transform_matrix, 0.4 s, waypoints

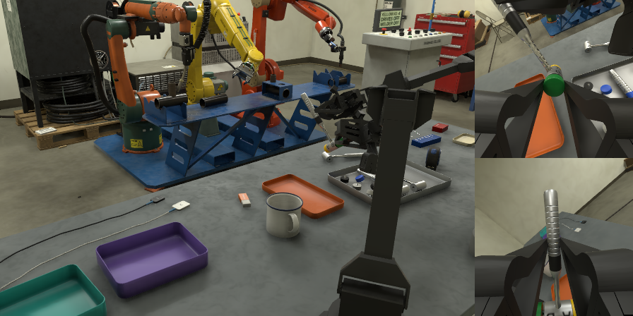R 498 -1 224, 29 95 -10, 76 -29 -58, 15. L 407 8 158, 78 -24 -58, -48 -83 -29, 24. Camera -165 997 582, 64 -66 -39, -72 -70 1
right matrix: 0.585 0.757 0.289 0.498 -0.090 -0.294 0.952 -0.001 0.806 -0.583 -0.103 0.224; gripper: 0.015
left matrix: 0.413 -0.477 0.776 0.407 -0.506 -0.829 -0.239 0.008 0.757 -0.294 -0.583 0.158; gripper: 0.024

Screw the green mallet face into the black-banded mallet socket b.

right matrix: 0.585 0.757 0.291 0.498 -0.091 -0.295 0.951 -0.002 0.806 -0.583 -0.104 0.224; gripper: 0.005
left matrix: 0.003 -0.642 0.767 0.410 -0.915 -0.311 -0.256 0.009 0.403 -0.701 -0.588 0.160; gripper: 0.014
